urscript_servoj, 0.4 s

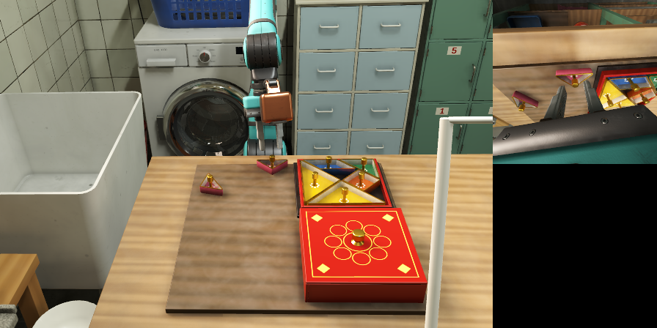R joints -9 -33 133 5 58 -13, 404 71 75, 36 13 -92, -34 94 0, 33. Camera 1447 227 705, -82 -17 -54, -18 98 -3
servoj([-0.1577, -0.5675, 2.3193, 0.0886, 1.0058, -0.2252])
rq_move(180)

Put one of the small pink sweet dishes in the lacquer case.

servoj([-0.1679, -0.5443, 2.3505, 0.0872, 0.9513, -0.2191])
